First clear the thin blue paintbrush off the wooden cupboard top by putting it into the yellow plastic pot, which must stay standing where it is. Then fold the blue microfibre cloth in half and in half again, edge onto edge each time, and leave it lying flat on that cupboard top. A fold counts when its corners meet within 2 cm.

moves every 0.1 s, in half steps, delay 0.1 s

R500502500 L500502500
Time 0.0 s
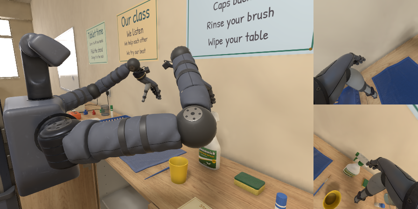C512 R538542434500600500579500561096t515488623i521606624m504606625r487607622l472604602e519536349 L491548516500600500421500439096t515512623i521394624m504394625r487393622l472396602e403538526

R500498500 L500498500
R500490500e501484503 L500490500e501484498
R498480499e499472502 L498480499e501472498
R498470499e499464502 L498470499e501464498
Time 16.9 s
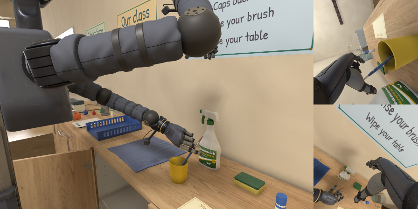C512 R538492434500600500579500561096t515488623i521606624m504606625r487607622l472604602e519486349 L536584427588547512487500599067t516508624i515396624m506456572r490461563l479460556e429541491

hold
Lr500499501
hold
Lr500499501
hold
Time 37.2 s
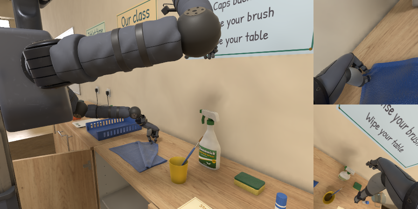C512 R538492434500600500579500561096t515488623i521606624m504606625r487607622l472604602e519486349 L491615517501600500408501460000t515466625i516445627m506457574r490459566l479461559e389561504

Lt501496499i501505499
Lt501488496i502513495m500500499r500500499l500500499
Lt502479492i504522491m500500497r500500497l500500497
Lt503475490i505524489
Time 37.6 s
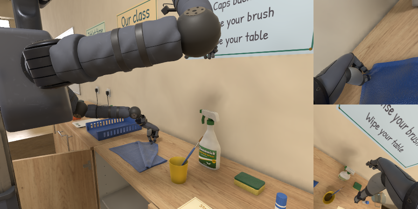C512 R538492434500600500579500561096t515488623i521606624m504606625r487607622l472604602e519486349 L491615517500600500408500460000t515465625i517448626m506457574r490459566l479461559e389561504

Lt503474490i505524489m500500497r500500497l501499497
Lm500500497r500500497
Lm500500497r500500497l501499498
Lm500500497r500500497l500500498
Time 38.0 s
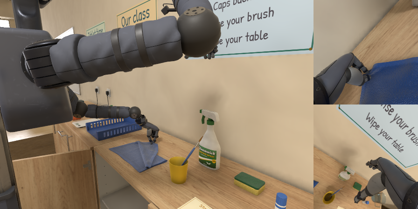C512 R538492434500600500579500561096t515488623i521606624m504606625r487607622l472604602e519486349 L491615517500600500408500460000t515465625i517449626m506457570r490459562l479460556e389561504

L497500501m500500497r500500497l500500498
L488486497502504501500m500500497l500500498
L478470493502508501500m500500497r500499498l500499498
L467454489500508500500
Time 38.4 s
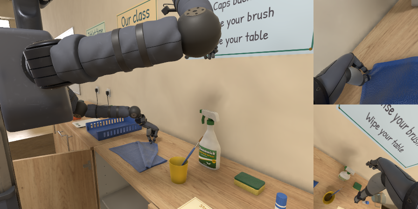C512 R538492434500600500579500561096t515488623i521606624m504606625r487607622l472604602e519486349 L489613516500600501408500462000t515465625i517449626m506456565r490460558l479459553e386560506

L455444486498510499500m500499498r499499498l500499499
L442444482499516494500r499499499
L432448481500520488500t502474490m500499499l500500499
L424458478498522485500r500498499
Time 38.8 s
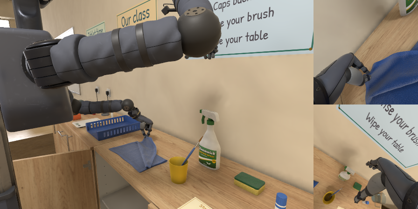C512 R538492434500600500579500561096t515488623i521606624m504606625r487607622l472604602e519486349 L480602513502600501405502469000t515465625i517449626m506456563r490458557l478458551e376557510

L421470476498524485500
L416486475499524483500
L415504474500524481500
L416522475502524482500
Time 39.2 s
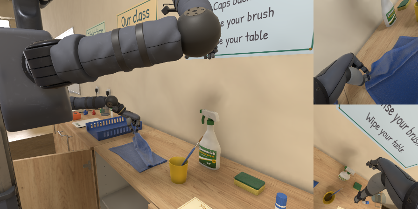C512 R538492434500600500579500561096t515488623i521606624m504606625r487607622l472604602e519486349 L461595508516599499402515488000t516464625i517449626m506455563r490457556l478458551e347548514

L421536476502524482500
L430544479502520482500
L441546484501516484500
L452544486501512487500
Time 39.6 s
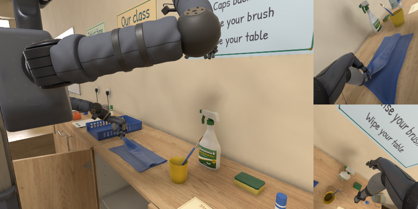C512 R538492434500600500579500561096t515488623i521606624m504606625r487607622l472604602e519486349 L445602503529596497404529504000t516464625i517449626m506455563r490457556l478458551e332538514

L463540488502508489500
L473534490501508491500
L482526495499506494500
L491514499499502497500
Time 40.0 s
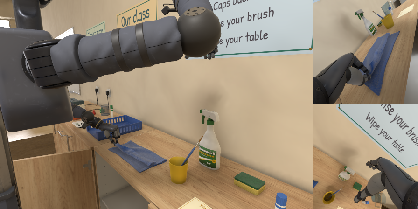C512 R538492434500600500579500561096t515488623i521606624m504606625r487607622l472604602e519486349 L438609500535593496407536511000t516464625i517449626m506455563r490457556l478458551e330536513

hold
hold
hold
hold
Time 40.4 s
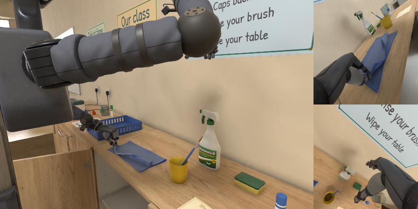C512 R538492434500600500579500561096t515488623i521606624m504606625r487607622l472604602e519486349 L437611500537593496408537511000t516464625i517448626m506455563r490457556l478458551e330536514

hold
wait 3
Lt501477491i504523490
Lt500490496i501508496m500501504r500501502l501501503
Lt499509499i499487500m500502508r500502506l501502507
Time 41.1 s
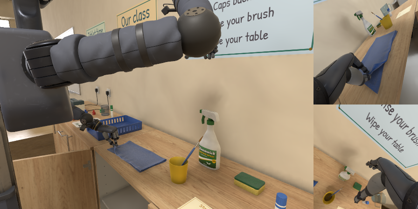C512 R538492434500600500579500561096t515488623i521606624m504606625r487607622l472604602e519486349 L437611500536593496408537511000t516464625i517448626m506455563r490457556l478458551e330536514

Lt499518500i498477500m500500507l500502505
Lt500520500i499476499m500500504
Lt500512500i499486499m500500502r500500502l500500502
Lt500503500i500496500m500500502r500500502
